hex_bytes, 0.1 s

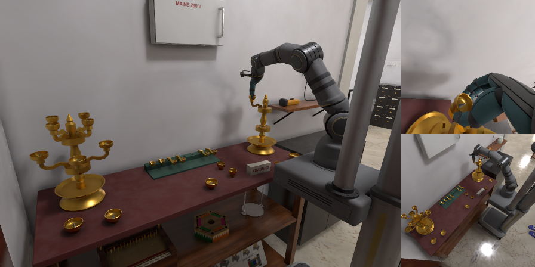R 286 209 1279, 2 100 1, 15 -1 99, 32, tips 13 17 104, 20 61 105, 5 61 105. Base. Camera 523, 0 32 95, 100 -1 0

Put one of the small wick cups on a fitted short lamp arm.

8008008008008008008578047EE801803819802800819801800800800
